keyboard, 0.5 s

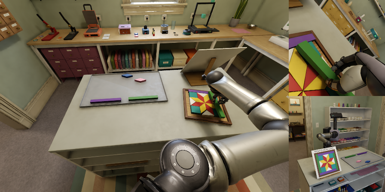R 414 492 409, 0 100 0, 100 0 -5, 17, tips 12 25 104, 19 54 105, 5 54 105, -9 36 47. Base. Head -50 47. Camera 556, 0 73 68, 100 0 0

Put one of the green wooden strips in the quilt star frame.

> d34 f5 s6 e5 x15
